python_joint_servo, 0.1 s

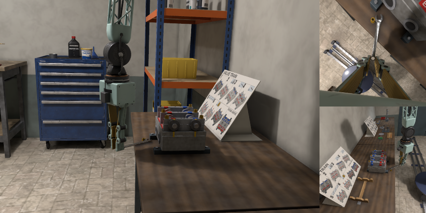R joints 74 52 133 0 -5 -20, 176 -525 27, 0 -1 -100, -81 -58 0, 18. Torso joints 224. Base. Camera -879 -543 427, 96 -13 -23, -12 -99 3
arm.servo_j([1.299, 0.906, 2.323, 0.004, -0.094, -0.351])
arm.gripper.move(0.018)
torso.move(0.224)
base.move(0.000, 0.000, 0.000)

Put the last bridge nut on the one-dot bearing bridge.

arm.servo_j([1.290, 0.902, 2.342, 0.021, -0.099, -0.351])
arm.gripper.move(0.000)
